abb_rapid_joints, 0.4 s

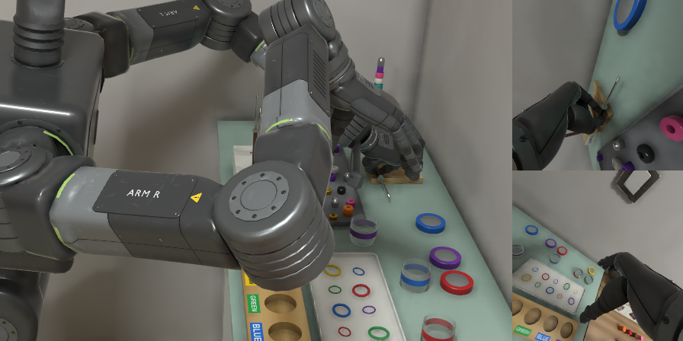R joints 112 35 -72 114 -106 101 -105, 471 -99 1054, 0 0 -100, 100 0 0, 96, tips 15 -12 123, 21 106 124, 4 106 125, -13 107 122, -28 104 102. L joints 99 44 -116 88 36 -71 53, 614 376 783, -2 64 -77, -100 -2 1, 0, tips 15 -38 124, 16 -56 126, 7 -44 67, -10 -41 60, -21 -40 54. Torso joints 203. Base. Camera 235 -1071 1584, 8 87 -48, 100 -7 4
T_ROB_R: MoveAbsJ [111.7,35.1,-72.2,114.1,-105.6,101.1,-105.5], vmax, fine, tool0;
T_ROB_R: g_MoveTo 96.0;
T_ROB_R: Set_thumb [14.9,-12.0,123.1];
T_ROB_R: Set_index [21.1,105.6,124.2];
T_ROB_R: Set_middle [3.9,106.3,125.3];
T_ROB_R: Set_ring [-12.6,106.7,121.6];
T_ROB_R: Set_little [-28.2,104.4,102.2];
T_ROB_L: MoveAbsJ [98.6,43.6,-115.5,87.7,36.0,-71.4,53.1], vmax, fine, tool0;
T_ROB_L: g_MoveTo 0.0;
T_ROB_L: Set_thumb [15.3,-37.7,124.2];
T_ROB_L: Set_index [16.1,-55.7,125.6];
T_ROB_L: Set_middle [6.6,-43.7,67.2];
T_ROB_L: Set_ring [-9.6,-40.5,59.8];
T_ROB_L: Set_little [-21.3,-40.2,54.1];
Set_torso [202.8];
Set_base [0.0,0.0,0.0];

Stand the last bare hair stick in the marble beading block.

T_ROB_R: MoveAbsJ [111.7,35.1,-72.2,114.2,-105.6,101.2,-105.4], vmax, fine, tool0;
T_ROB_L: MoveAbsJ [102.9,48.9,-112.7,94.1,39.7,-72.9,50.1], vmax, fine, tool0;
T_ROB_L: g_MoveTo 0.6;
T_ROB_L: Set_thumb [16.1,-43.6,122.5];
T_ROB_L: Set_index [17.1,-50.0,124.0];
T_ROB_L: Set_middle [6.5,-43.5,66.1];
T_ROB_L: Set_ring [-9.7,-41.1,59.3];
T_ROB_L: Set_little [-21.0,-40.0,54.2];
Set_base [-0.1,-0.1,0.0];
